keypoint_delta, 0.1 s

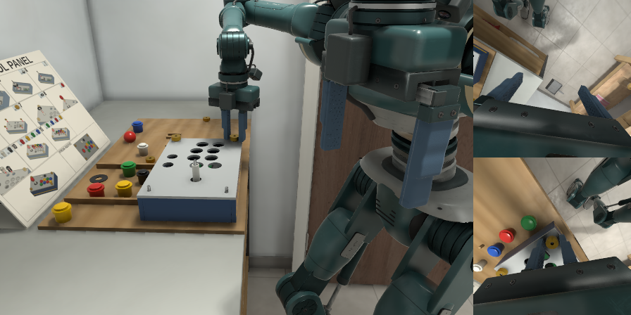R -9 319 817, 0 100 0, 90 0 -43, 29. L 119 145 303, 0 100 0, 32 0 -95, 110. Base. Camera 401, -1 42 91, 100 1 0

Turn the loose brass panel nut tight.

R500500500514500493485500507 L500500500
